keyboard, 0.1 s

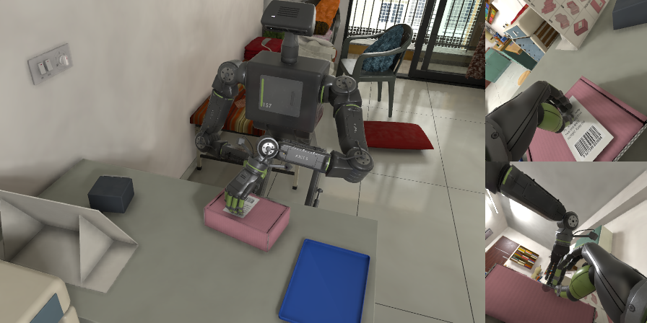R 65 812 1115, -23 22 -95, -12 -97 -20, 40, tips 14 14 125, 24 70 126, 6 70 125, -10 40 66, -21 39 60. L 0 832 1012, -2 100 7, 74 -4 67, 10, tips 15 -35 124, 21 -60 126, 4 -60 125, -12 -59 122, -28 -61 109. Base. Camera 1703, 1 55 84, 100 -3 0

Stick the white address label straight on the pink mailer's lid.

R> d2 f13 w4 i2 q2 l2 x16 thumb 1 9 0 L> d6 r4 w11 z3 index 0 0 -1
